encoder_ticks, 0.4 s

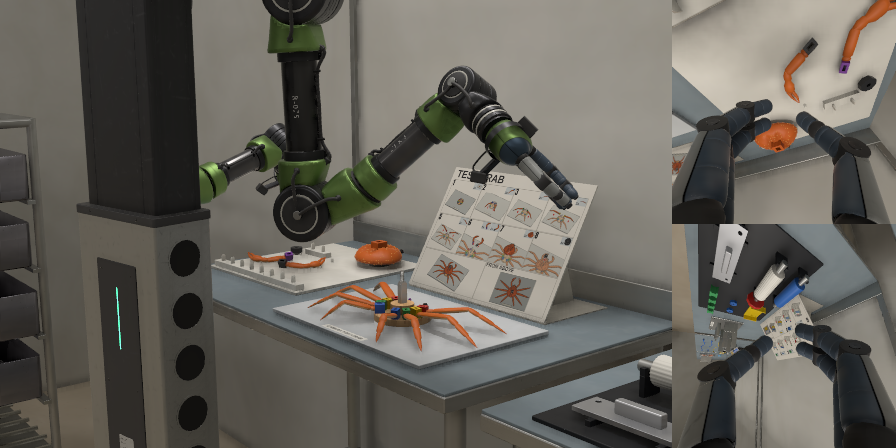R joints 62 -6 138 -40 -86 -90, 226 -642 1197, 34 -62 -70, 86 50 -3, 25, tips 0 -21 145, 12 20 147, -12 21 147. L joints -3 -9 115 -37 -69 -112, 510 263 1017, 33 -1 -94, 51 84 17, 26, tips 0 22 146, 12 -21 147, -12 -21 147. Torso joints 787. Base. Camera -1056 -1442 1436, 69 70 -18, 71 -70 -2
2752,1979,3617,1595,1074,1025,25,0,-21,145,12,20,147,-12,21,147,2019,1951,3361,1630,1258,771,26,0,22,146,12,-21,147,-12,-21,147,787,0,0,2048

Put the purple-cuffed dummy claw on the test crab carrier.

2754,1978,3618,1596,1075,1024,25,0,-21,145,12,21,147,-12,21,147,2217,2147,3131,1747,1168,587,26,0,22,146,12,-21,147,-12,-21,147,787,0,0,2048
